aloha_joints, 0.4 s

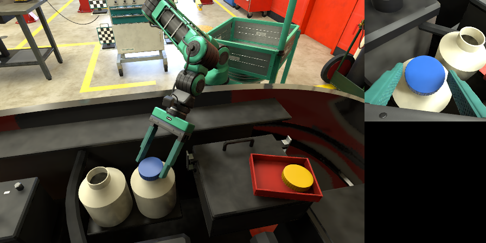R joints 18 48 74 97 65 -7 174, 1007 105 948, 72 -3 -69, -5 -100 0, 85. Camera 1272 414 1469, -61 -44 -66, -57 82 -2
[0.309, 0.837, 1.297, 1.685, 1.133, -0.119, 3.036, 0.67]

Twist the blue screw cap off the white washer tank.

[0.419, 0.838, 1.340, 1.728, 0.983, -0.094, 2.851, 0.45]
